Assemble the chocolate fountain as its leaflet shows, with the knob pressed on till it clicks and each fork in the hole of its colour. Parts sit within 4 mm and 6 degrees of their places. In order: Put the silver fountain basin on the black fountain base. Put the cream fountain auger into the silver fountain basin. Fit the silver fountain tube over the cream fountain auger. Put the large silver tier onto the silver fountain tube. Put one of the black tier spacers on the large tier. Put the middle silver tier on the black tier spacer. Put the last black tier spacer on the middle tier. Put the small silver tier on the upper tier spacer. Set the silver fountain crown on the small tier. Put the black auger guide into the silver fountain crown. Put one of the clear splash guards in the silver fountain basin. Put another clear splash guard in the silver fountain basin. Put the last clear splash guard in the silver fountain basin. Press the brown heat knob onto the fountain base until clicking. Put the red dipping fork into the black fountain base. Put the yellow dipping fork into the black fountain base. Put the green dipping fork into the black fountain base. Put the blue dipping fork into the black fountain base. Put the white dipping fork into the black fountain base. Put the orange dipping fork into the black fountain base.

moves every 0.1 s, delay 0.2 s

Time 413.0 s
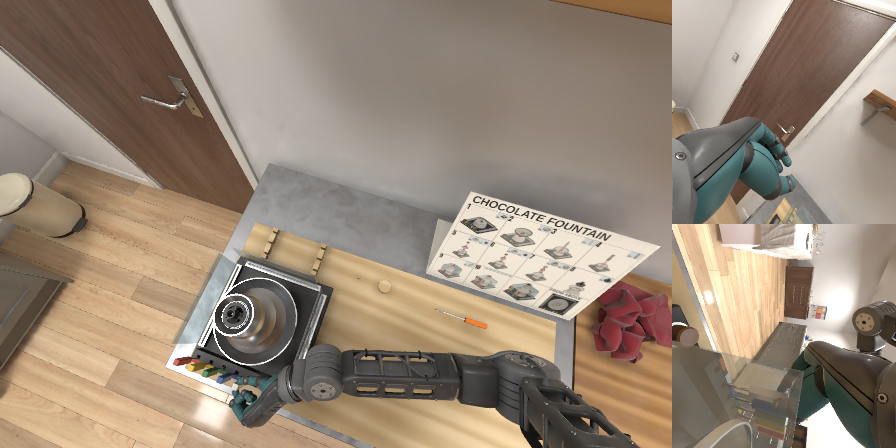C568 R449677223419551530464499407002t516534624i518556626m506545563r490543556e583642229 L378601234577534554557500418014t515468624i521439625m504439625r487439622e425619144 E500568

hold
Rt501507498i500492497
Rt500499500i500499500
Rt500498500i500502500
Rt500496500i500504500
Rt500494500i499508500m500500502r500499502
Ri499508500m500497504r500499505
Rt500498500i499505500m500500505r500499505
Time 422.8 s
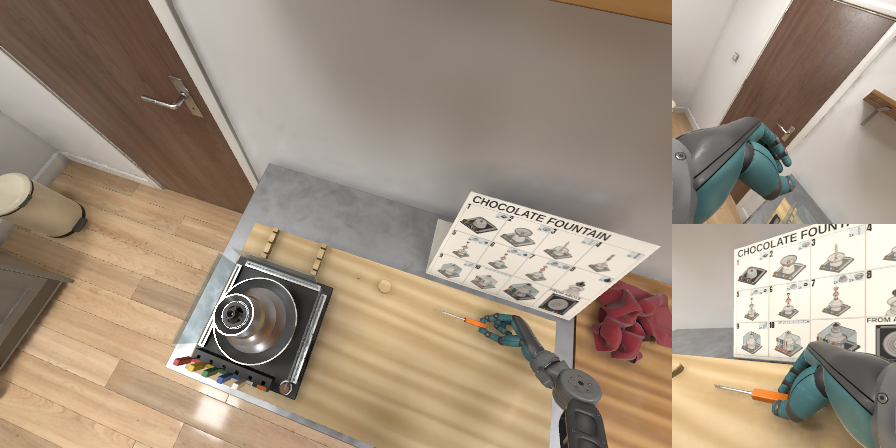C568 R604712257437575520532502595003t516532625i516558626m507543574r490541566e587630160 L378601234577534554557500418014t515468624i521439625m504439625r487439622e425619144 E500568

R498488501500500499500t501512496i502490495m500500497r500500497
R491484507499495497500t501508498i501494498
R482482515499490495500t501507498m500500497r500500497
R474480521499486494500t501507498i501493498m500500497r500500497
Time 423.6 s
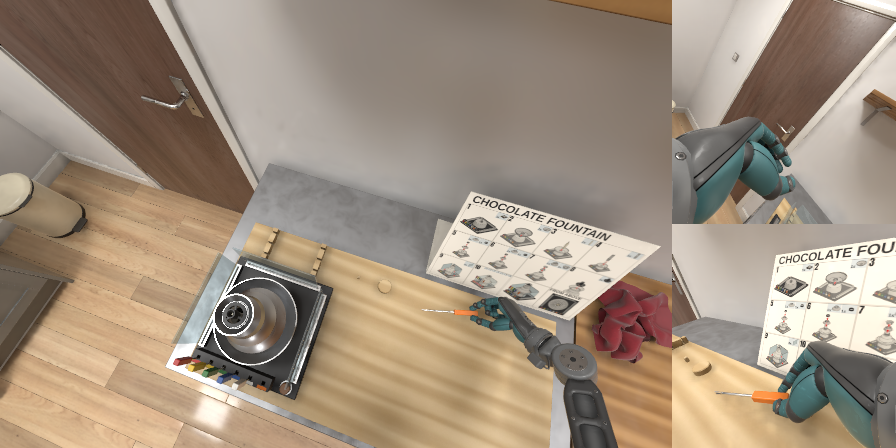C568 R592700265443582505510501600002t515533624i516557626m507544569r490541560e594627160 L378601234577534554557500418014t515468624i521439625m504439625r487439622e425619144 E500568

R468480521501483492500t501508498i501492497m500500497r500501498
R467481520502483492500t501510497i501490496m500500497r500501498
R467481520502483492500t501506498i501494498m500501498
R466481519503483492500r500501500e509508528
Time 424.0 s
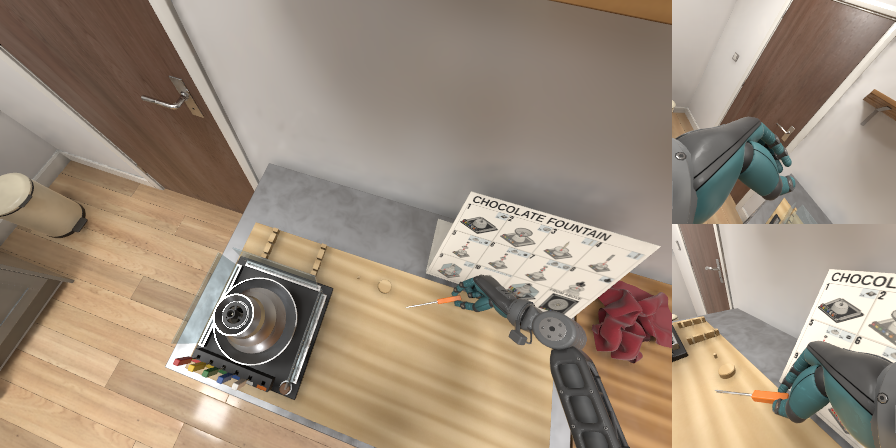C568 R578692274454589492484501599002t516533624i516557625m507544565r490542557e603627167 L378601234577534554557500418014t515468624i521439625m504439625r487439622e425619144 E500568

R466482518503483492500m500501501
R465483517504483493500m500500501r500500501
R466483516504483493500
R465483515505483494500
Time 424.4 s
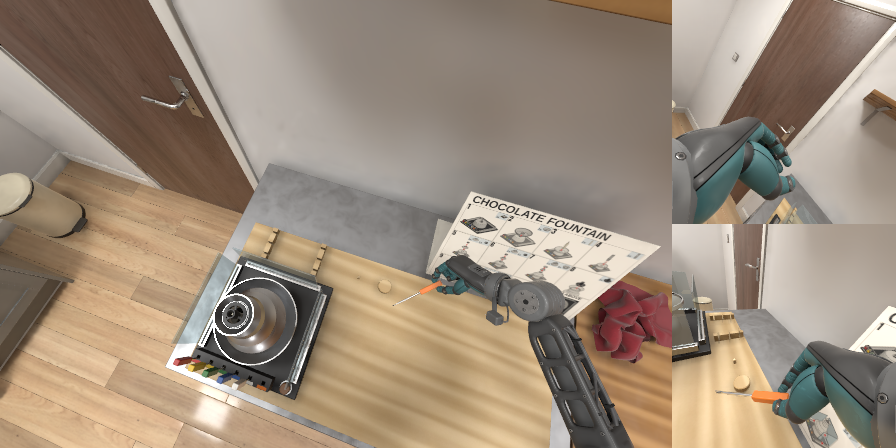C568 R564684282468594486459500591003t516533624i516557625m507545564r490543557e607629179 L378601234577534554557500418014t515468624i521439625m504439625r487439622e425619144 E500568

R464483514505483494500
R464484512505483494500e494509533
R464483512506483494500e491509533
R463483511507483495500e491508533
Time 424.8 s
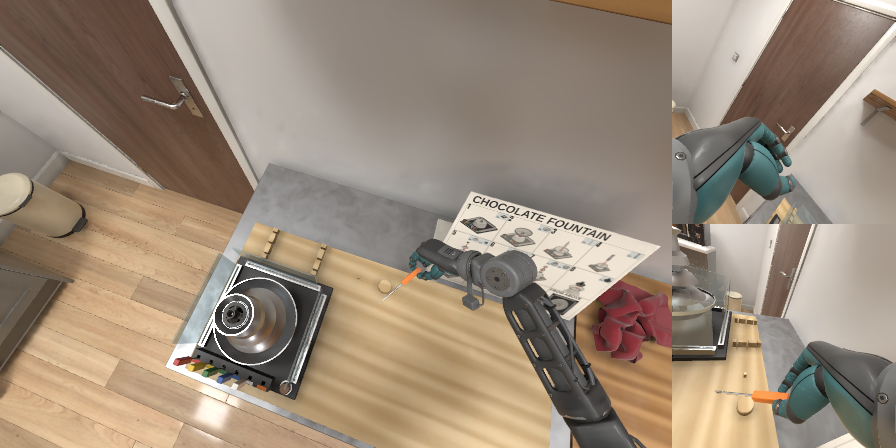C568 R549677289482597486437499578002t516533624i516557625m507545565r490542557e609633194 L378601234577534554557500418014t515468624i521439625m504439625r487439622e425619144 E500568

R464482510507483496500e490507533
R464481509507483496500e487506533
R463480508507483496500
R463479507508483497500
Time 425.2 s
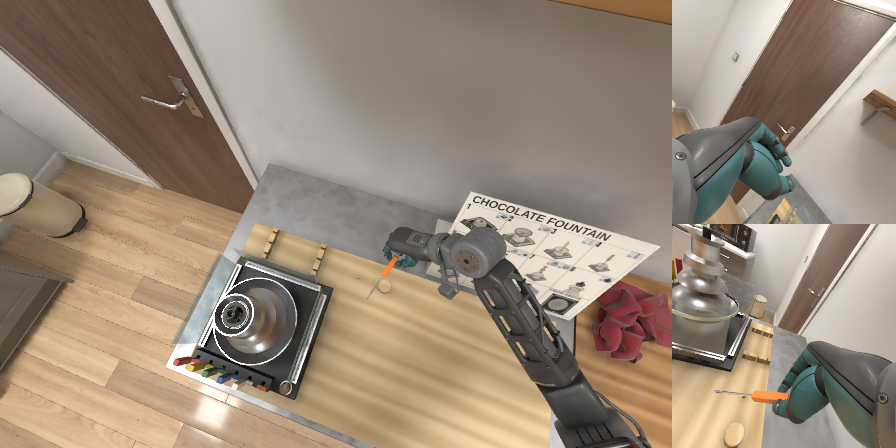C568 R534670294492599493419498559002t516533624i516557625m507545565r490542557e605636208 L378601234577534554557500418014t515468624i521439625m504439625r487439622e425619144 E500568

R464477507508484497500
R463475506508484498500
R463473505508483498500
R465472503508483499500
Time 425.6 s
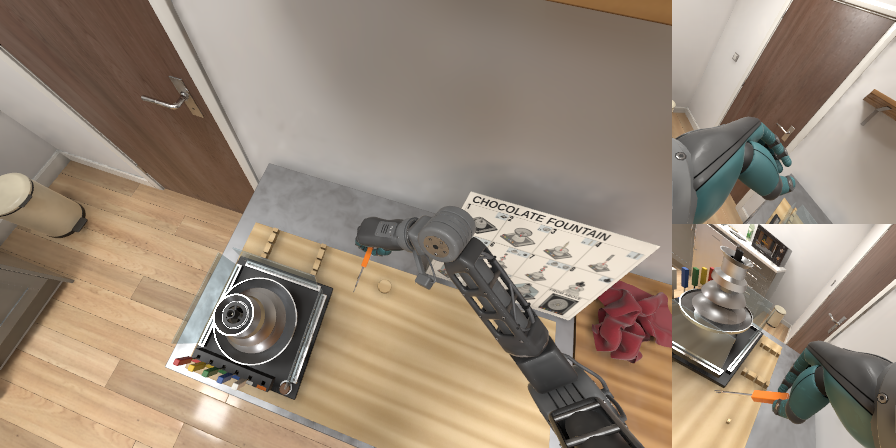C568 R518660297499600504407497536002t516533624i516557625m507545565r490542557e598638223 L378601234577534554557500418014t515468624i521439625m504439625r487439622e425619144 E500568

R466471501508483499500e479498529
R467472497509483500500e479497525
R468473494509483501500e482496522
R471476489508483501500
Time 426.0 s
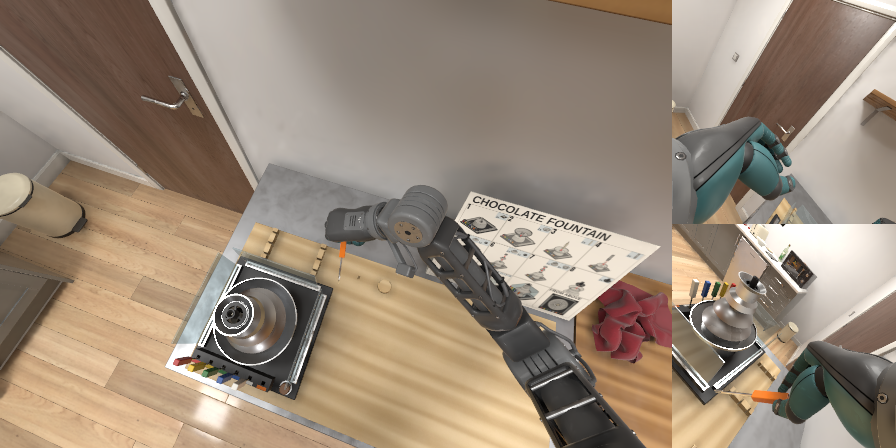C568 R502648299498599516401496511002t516533624i516557625m507545565r490542557e590636237 L378601234577534554557500418014t515468624i521439625m504439625r487439622e425619144 E500568

R473479486508483501500
R474483481508483502500
R476486477508483503500
R478490473508483503500
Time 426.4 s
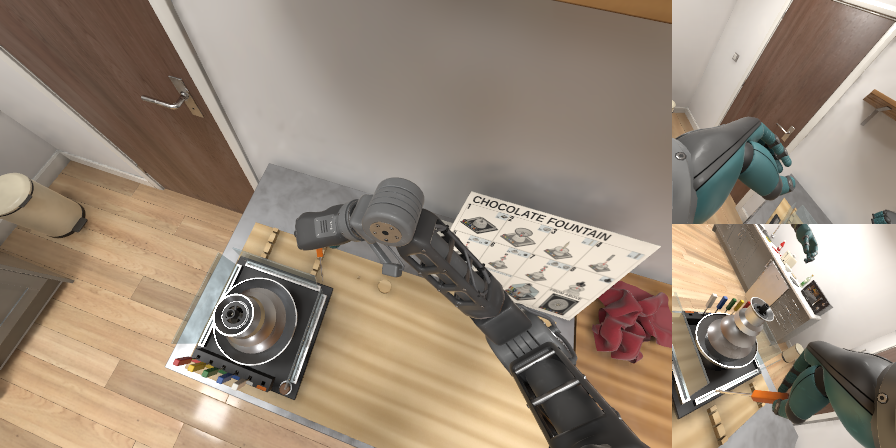C568 R488637293490595528402495481002t516533624i516557625m507545565r490542557e582634247 L378601235577534554557500418014t515468624i521439625m504439625r487439622e425619144 E500568

R479494470508484504500
R481497466508484505500
R482501463507483505500e497506490
R483504462507483505500e498507488
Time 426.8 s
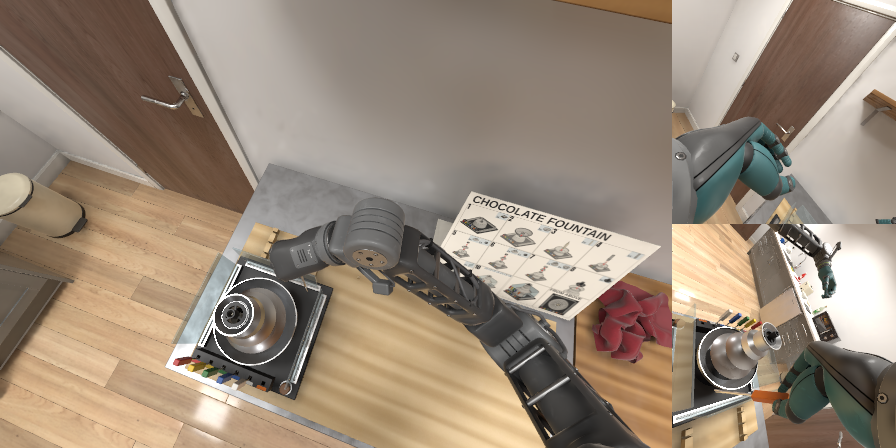C568 R479633282478591535409494460002t516533624i516557625m507545565r490542557e580634247 L378601235577534554557500418014t515468624i521439625m504439625r487439622e425619144 E500568

R484506460507483505500e500507488
R485509458506483506500e503506487
R486512457506483506500e504506485
R486514455506483507500e505506483
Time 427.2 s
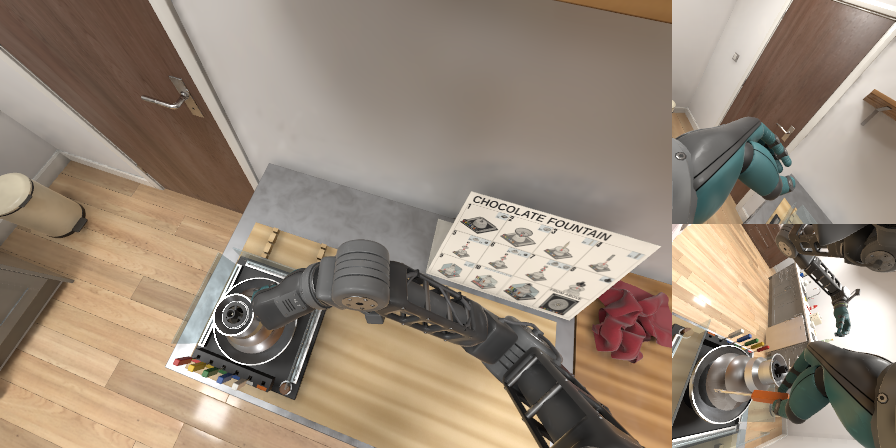C568 R471635265462585537423493437002t516533624i516557625m507545565r490542557e579637243 L378601234577534554557500418014t515468624i521439625m504439625r487439622e425619144 E500568

R486517455505483507500e505506483
R487520454504484507500e505506483
R487524455504484507500i501493498e505505483
R488528456503484508500e506504483
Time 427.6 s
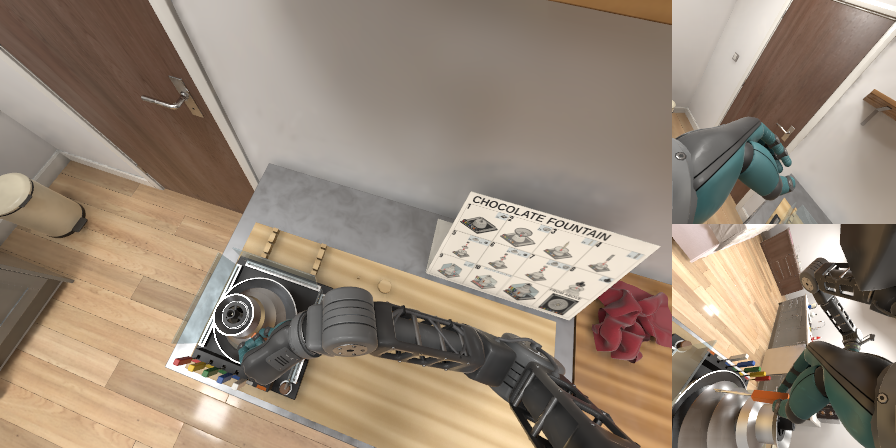C568 R464641245445577532442493419002t516533624i516557625m507545565r490542557e581640236 L378601234577534554557500418014t515468624i521439625m504439625r487439622e425619144 E500568

R489532460502485507500t501508498i501492497e505504485
R492535469501489505500t501507499i501493498
R495534479501493504500t501506499
R498527489501496502500i501494498
